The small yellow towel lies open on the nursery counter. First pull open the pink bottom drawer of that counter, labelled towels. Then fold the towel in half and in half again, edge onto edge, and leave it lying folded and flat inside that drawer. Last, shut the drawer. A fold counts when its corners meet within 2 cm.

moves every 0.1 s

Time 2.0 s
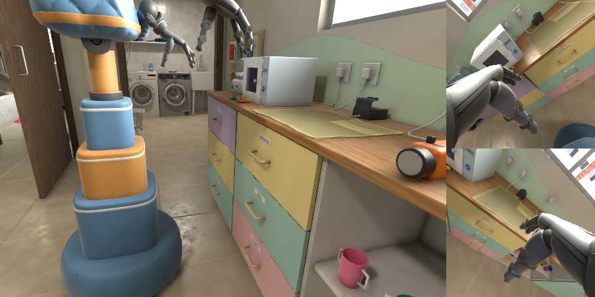C519 R499490420500600500596500528096t517487622i529606624m506607625r482607621e411418376 L453501518500600500404500472096t517513622i529394624m506393625r482393621e390464579

R499498501 L499499501r500501500
R501502503t500504501i500496501m500495500r500495500 L503503513499499502500t500496501i500504501m500505500r500505500
R504508505500501501500 L510509533498498505500
R505513507500501502500i500496501m500495500r500495500 L515513547497497506500i500504501m500505500r500504500
R506513508500501502500t500504501m500499500r500496500 L516513550496497506500t500498501
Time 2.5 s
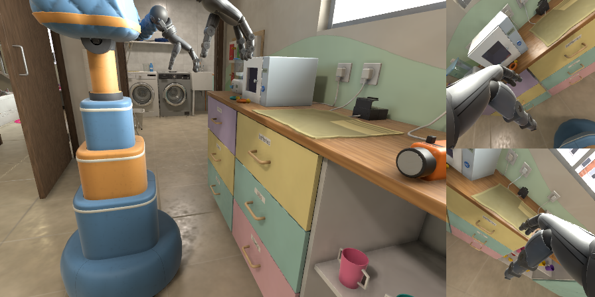C519 R501494422498600500596502527094t517491623i529602625m506602625r483601621e414421378 L457506532493600497405492469094t517509623i529398625m506398625r482398621e389463587

R506514507t500510502i500495501m500499500 L514513549496497507500r500501500e500491531
R506515507500500501500t500503500i500497500m500497500 L512512549497497507500t500498501i500501500e501490530
R506517507500499501500t500506500i499493500m500492500r501494500 L509511550499497506500t500494500i500505500m500505500r500505500e499490528
R506517507499499501500t500507499i499490499m500488500r501490500 L506510551500497505500e497490527
R504514508499498501500t500506501i500498500m500499500r500495500 L503509551500497503500t500498500i500504500m500505500r500505500e493490527
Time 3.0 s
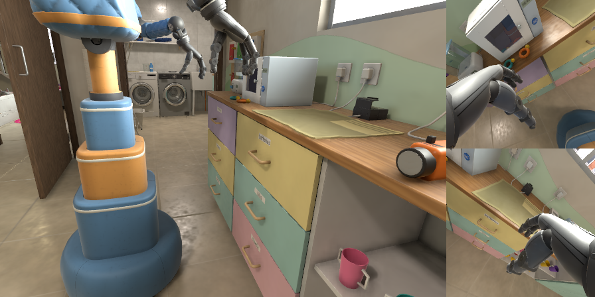C519 R505504425495600499596505528073t517502624i528591625m506592625r483592621e418430383 L463513559481598492409480464084t517504623i528404625m506403625r483403621e388458603

R502509508t500519500i499491501m500495500r500495500 L500509551500497502500t500499500i500503500m500503500r500503500e490490526
R499502506499498501500t500503500i500497500m500496500r500497500 L496508551501496499500t500495500i499508500m500508500r501508500e485490525
R495496505499498501500t500505499i499491499m500489500r501491500 L493508551503496496500t500498500i499511500m500512500r501512500e480490525
R493490504500497501500t500505499i499492499m500488500r501488500 L491508550503496494500t500508498i499511500m500512500r501512500e477489523
R491488504500497501500t500509500i499489500m500488500r501488500 L491508550503496494500t500503500i500499500m500499500r500505500e477488522
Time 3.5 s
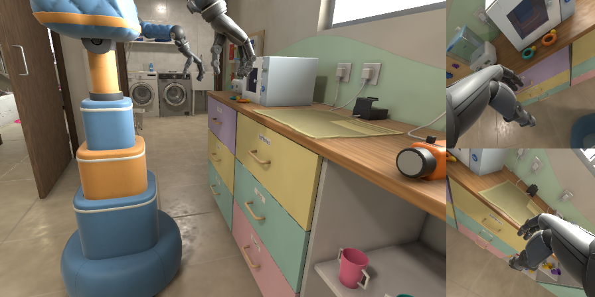C519 R503503428493600498594507532051t517513624i527581625m506582625r484581621e419431384 L460518587487599494411486458072t517505624i527416625m506416625r484416621e378452617

R492488503500498501500t500510500i499489500m500488500r501489500 L490508550504495494500t500487501i500503500m500499500r500502500e478488520
R492489504500498502500t500505500i500496500m500498500r500495500 L490509550504495493500t500497500i500503500m500503500r500503500
R494491503499498502500t501519496i499489498m500495499r500496500 L493506537503497495500t500495499i500504500m500505500r500504500
Rt500501500i500498500m500497500 L496502516501499498500t500495499i500504500m500505500
R499498500t500504499i500496499m500496499 Lt500491500m500503500
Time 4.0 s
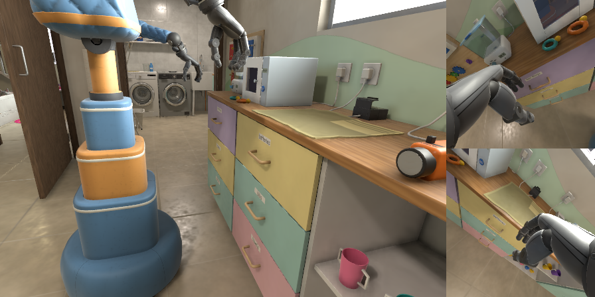C519 R501500430491600497593510535027t517527623i526569624m506572624r485572621e420427382 L457521605495600498412494452060t517495624i527419625m506418625r484420621e369447625

Rt501513497i499491499m500493499 L499499499t500495500i500502500m500501500
Rt500497501i500502501m500500501 Lt500484499i499510499m500507499
Rm500501501 Lt500499500i500501500m500501500
R498498500t499489502 Lt500498500i500500499m500501500
R498497500i500502500 L498498500t500502500i500495500m500498500
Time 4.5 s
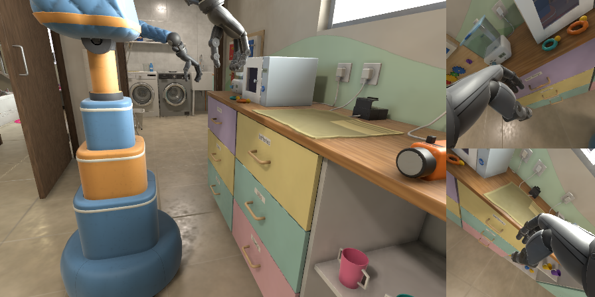C519 R501500429491600497593510535031t517523624i526571625m506571625r485572621e420427382 L457521605495600498412495452049t517487624i526423624m506422625r484420621e369447625

R498497500 Lm500499500
hold
hold
hold
R499500501 L499500500
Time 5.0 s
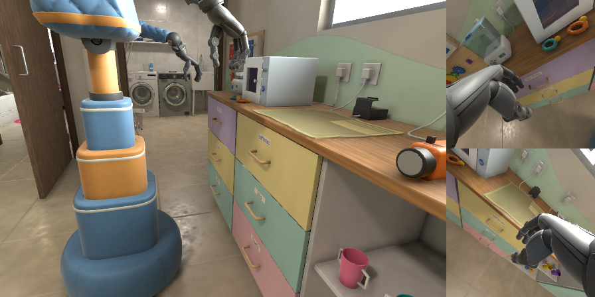C519 R501499429491600497593510535032t517523624i526571625m506571625r485572621e420427382 L457521605495600498412494452049t517486624i527421625m506421624r484420621e369447625

R499502501e500503500 L499502500e499505498
R499505500e500506500 L499506500e497511496
R499508500e500509499 L499509500e496515495
R498511500e500513500 L499511500e497517496
R499515500e500516500 L498515500e497520496
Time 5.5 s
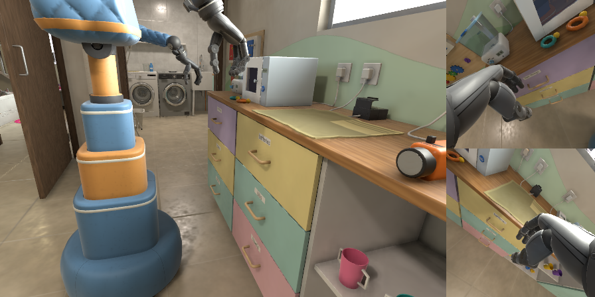C519 R500505429491600497593510535032t517522624i526571625m506571625r485572621e420431382 L457526605495600498412494452049t517486624i527421625m506421624r484420621e368453623

R499518500e501518500 L499518501e497523496
R499520500e501520500 L499521501e498525495
R499523501e500523501 L499523500e498526494
R498523501e500523501 L499523500e499525495
R499521500e500521500 L499521500e499524496
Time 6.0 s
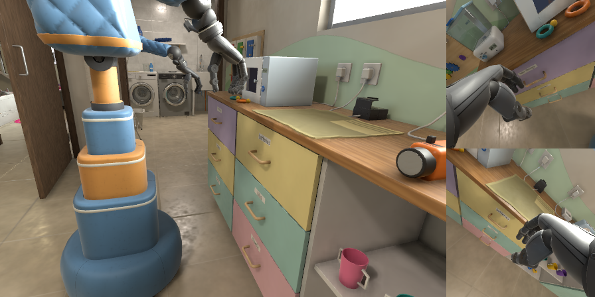C519 R500517429491600497593510535032t517522624i526571625m506571625r485572621e420442382 L457539605495600498412494452049t517486624i527421625m506421624r484420621e366467620

R499520500e501520500 L499521500e499523497
R499519500e501520500 L499520500e499523497
R499519500e501520500 L499519500e499523498
R499519500e501520500 L499519500e499523498
R499520501e501520500 L499520500e499523498
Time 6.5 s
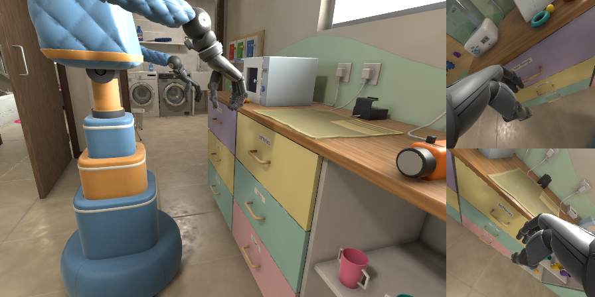C519 R501529429491600497593510535032t517522624i526571625m506571625r485572621e420453382 L457550605495600498412494452049t517486624i527421625m506421624r484420621e366479619

R499518500e501519499 L499519500e499522498
R499519500e501520500 L499519500e500522498
R498519500e501519500 L499519500e500522498
R499518500e501519500 L499519500e500522498
R499517500e501518499 L499518500e500521499
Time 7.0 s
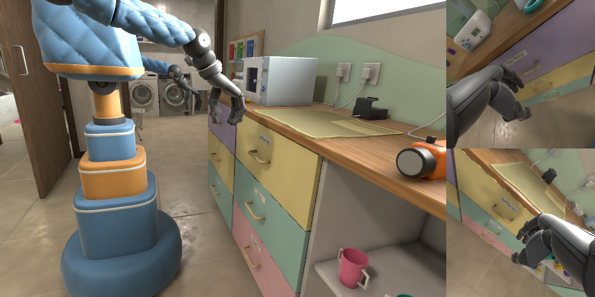C519 R500539429491600497593510535032t517522624i526571625m506571625r485572621e421464382 L457560605495600498412494452049t517486624i527421625m506421624r484420621e365491618

R499520501e501520500 L499520501e500522498
R499520501e501520500 L499520501e500522498
R499519500e501519500 L499519500e500522498
R499518500e502518499 L499518500e500522498
R499518500e502518499 L499519500e500522499
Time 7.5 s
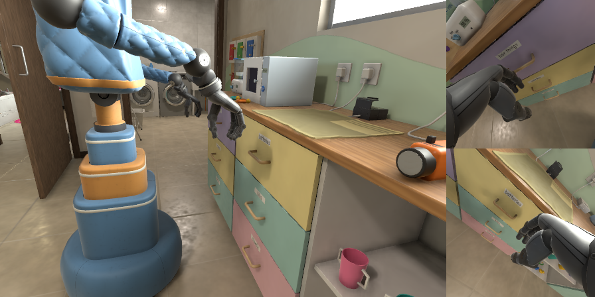C519 R500551429491600497593510535032t517522624i526571625m506571625r485572621e421474381 L457573605495600498412494452049t517486624i527421625m506421624r484420621e365503617

R499519500e502519500 L499521500e500522498
R499518500e502518500 L499519500e500521499
R499519500e502519500 L499519500e500521498
R499519500e502519500 L499519501e500522498
R499518500e502518499 L499519500e500522499
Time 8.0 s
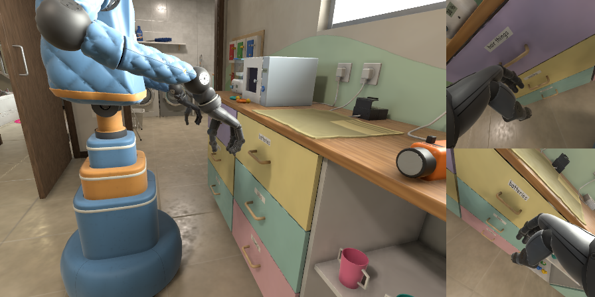C519 R500563429491600497593510535032t517522624i526571625m506571625r485572621e422484381 L457584605495600498412494452049t517486624i527421625m506421624r484420621e364515616

R499519500e502518499 L499519500e500522499
R499519501e502518500 L499519500e500522499
R499519501e502519500 L499519500e500522498
R499519500e502518500 L499520500e500522498
R499519500e502518500 L499520500e500522498
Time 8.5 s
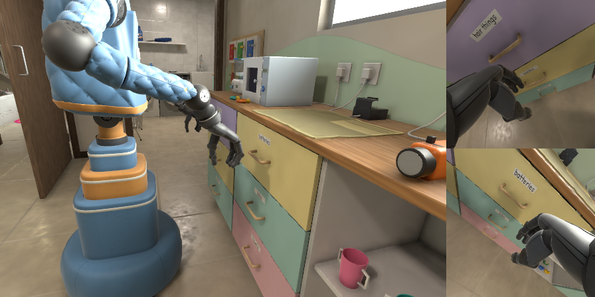C519 R500574429491600497593510535032t517522624i526571625m506571625r485572621e423494381 L457595605495600498412494452049t517486624i527421625m506421624r484420621e364527616

R499519500e502518500 L499519500e500522498
R499518500e502518500 L499518500e500522498
R499519500e502518500 L499519501e500522498
R499519500e503518500 L499520501e501522498
R499518500e503518500 L499519500e501522498
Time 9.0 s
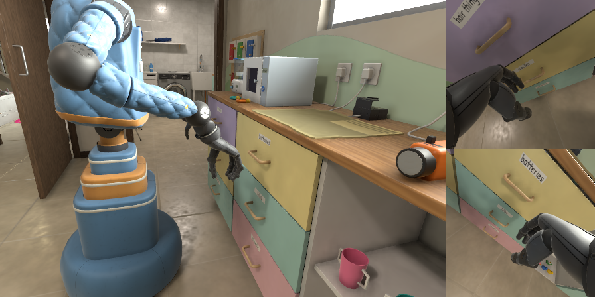C519 R500584429491600497593510535032t517522624i526571625m506571625r485572621e424503380 L457605605495600498412494452049t517486624i527421625m506421624r484420621e363539615

R499519500e502519500 L500520500e500523497
R499519500e502519500 L500520500e500523496
R499519501e502519500 L499519500e500523496
R499517501e502518500 L499517500e499522497
R499515500e501516500 L499515500e500522497
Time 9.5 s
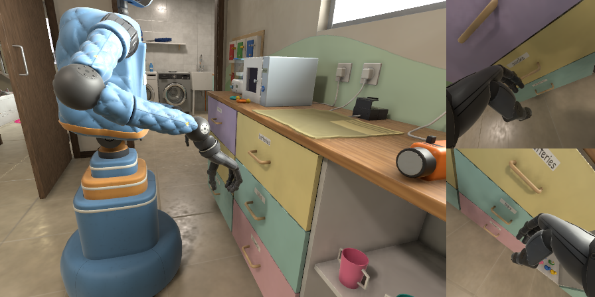C519 R500596429491600497593510535032t517522624i526571625m506571625r485572621e424513380 L457617605495600498412494452049t517486624i527421625m506421624r484420621e363551613

R499511500e501514499 L499512500e500519497
R499508500e500511500 L500508501e500514496
R499504500e500508501 L500505500e500509495
R499502500 Le500505495
hold
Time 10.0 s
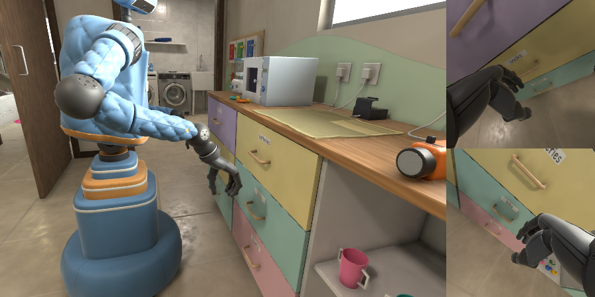C519 R500599429491600497593510535032t517522624i526571625m506571625r485572621e424518380 L457620605495600498412495452049t517486624i527421625m506421624r484420621e362558611

L499500501
hold
hold
hold
R499501500 L499502500e500504496
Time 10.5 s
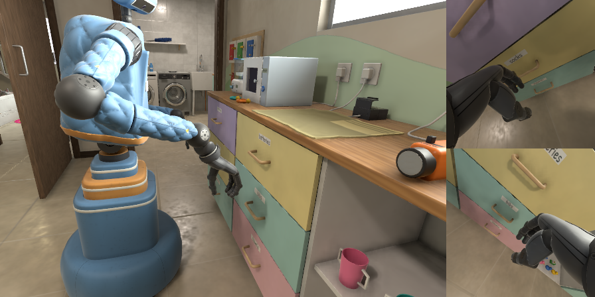C519 R500599429491600497593510535032t517522624i526571625m506571625r485572621e424518380 L457621605495600498412495452049t517486624i527421625m506421624r484420621e362558611

R499506500e499509501 L499507500e499510491
R499512500e499515502 L499513499e499517490
R499517500e499520502 L499518500e499522490
R499522500e500523503 L499522500e499524490
R499525500500500500500e500525504 L499526500500500500500e500524489
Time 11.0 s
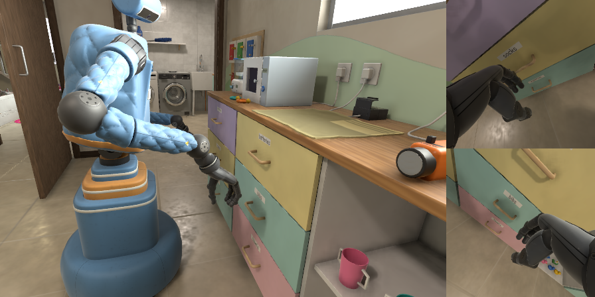C519 R500609429490599497593510535032t517522624i526571625m506571625r485572621e423527381 L457631605494600498412494452049t517486624i527421625m506421624r484420621e361567606

R499524501e500524504 L499525500e501523490
R499521501500500500500e501522503 L499522500e501522493
R499519500e501521502 L499519500500500500500e501521495
R499519500e500521502 L499519500e501521495
R499520500e500521503 L499520500e501521494
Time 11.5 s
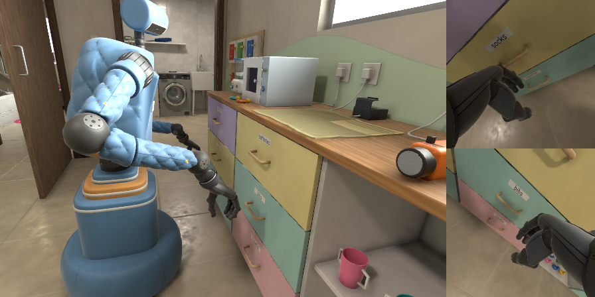C519 R500622429490599497593510535032t517522624i526571625m506571625r485572621e423539383 L456643604494600498412494452049t517486624i527421625m506421624r484420621e360579602

R499520500500500500500e501521503 L499521501e501521494
R499520500e500521503 L500520501e502521495
R499519500e500521503 L500519500e502520495
R499518500e500520503 L500519500e501519495
R499519500e500520503 L499520500e501519494
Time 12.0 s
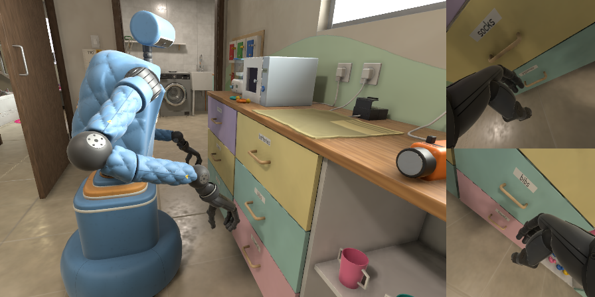C519 R500632429490599497593510535032t517522624i526571625m506571625r485572621e422550384 L456654605494600498412494452049t517486624i527421625m506421624r484420621e361590599

R499519500e500520504 L499520500e501520493
R500519500e500520504 L500519500e502520493
R500519500e500520504 L500519500e502519493
R500517500e499519504 L500518500e501518491
R499513501500500499500e498517504 L500514500e501517491
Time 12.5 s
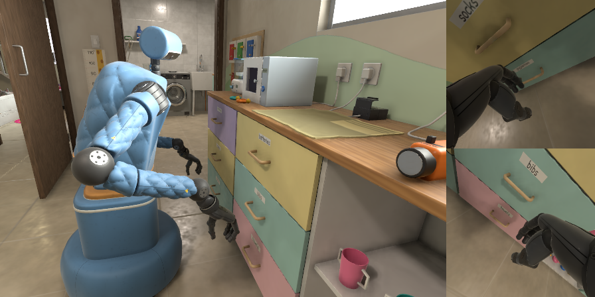C519 R500643429490599497593511535032t517522624i526571625m506571625r485572621e421561387 L457665605494600498412494452049t517486624i527421625m506421624r484420621e361600595

R500508501e497513503 L500508501500500499500e500515492
Re499508502 Le500509493
L500499500
hold
hold
